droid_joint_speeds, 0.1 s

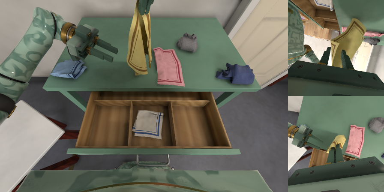R joints 150 18 -106 99 -94 79 31, 544 0 1058, 42 20 -89, 43 -90 0, 2. L joints 69 39 -40 90 155 -99 -34, 533 113 925, -24 -91 -34, 97 -26 -1, 34. Torso joints 172. Base. Head 0 60. Camera 212 0 1186, 50 0 -87, 0 -100 0

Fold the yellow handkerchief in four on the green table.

[-0.05, 0.05, 0.03, -0.03, 0.05, -0.03, -0.24, 1.00, 0.00, 0.00, 0.00, 0.00, 0.00, 0.00, 0.00, 0.69, 0.000, 0.000, 0.000, 0.00, 0.00, 0.00]
